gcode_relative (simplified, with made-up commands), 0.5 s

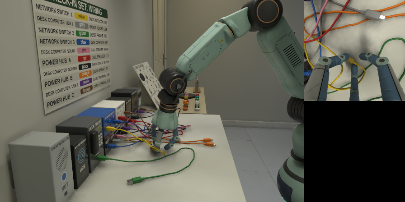R 483 79 23, 19 -15 -97, -76 60 -24, 30, tips 0 -23 146, 20 11 147, -20 12 146. Base. Camera 354 903 381, 18 -96 -22, -98 -19 -1

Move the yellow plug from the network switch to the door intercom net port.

G91 G1 X-2.6 Y3.3 Z7.2 A-1.7 B-2.2 C-0.1 S30.3
